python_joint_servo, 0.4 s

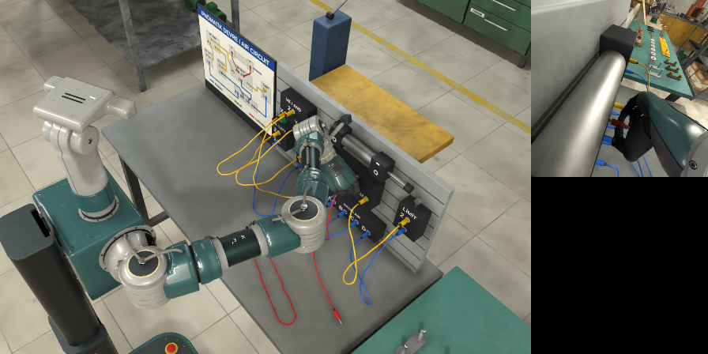R joints 90 18 -95 68 58 -103 150, 687 -120 202, 36 4 -93, -9 -99 -7, 0, tips 17 36 106, 19 56 108, 7 45 63, -10 43 55, -22 42 51. Torso joints 689. Base. Camera -70 -716 1277, 41 53 -74, 79 -61 0
arm.servo_j([1.577, 0.314, -1.660, 1.185, 1.010, -1.790, 2.619])
arm.gripper.move(0.000)
arm.move_thumb(0.017, 0.036, 0.106)
arm.move_index(0.019, 0.056, 0.108)
arm.move_middle(0.007, 0.045, 0.063)
arm.move_ring(-0.010, 0.043, 0.055)
arm.move_little(-0.022, 0.042, 0.051)
torso.move(0.689)
base.move(0.000, 0.000, 0.000)

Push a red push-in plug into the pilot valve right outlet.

arm.servo_j([1.573, 0.276, -1.660, 1.091, 0.998, -1.762, 2.582])
arm.move_thumb(0.021, 0.059, 0.090)
arm.move_index(0.024, 0.034, 0.091)
arm.move_middle(0.006, 0.045, 0.062)
arm.move_ring(-0.010, 0.044, 0.055)
